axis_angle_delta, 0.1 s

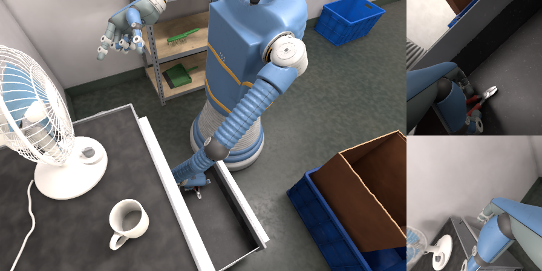R 601 24 933, 50 80 -34, 72 -60 -36, 111, tips 26 -18 196, 27 167 197, 11 70 120, -19 65 106. L 419 304 11, -3 -12 -99, 99 -14 -2, 32, tips 28 -36 182, 29 -118 184, 11 -70 120, -18 -64 106. Camera 651 764 1453, -27 -47 -84, -90 44 3

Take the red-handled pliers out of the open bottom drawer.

right position: 0.1 0.0 0.0; gripper: 11.0; thumb: 0.0 0.0 0.0; index: 0.0 0.0 0.0; middle: 0.0 -0.1 0.0; ring: 0.0 0.0 0.0
left position: 0.2 -0.1 -0.8; rotation: -0.32 -0.93 -0.17 0.8; gripper: 3.4; thumb: 0.0 0.4 0.2; index: 0.0 0.3 0.2; middle: 0.0 0.0 0.0; ring: 0.0 0.0 0.0
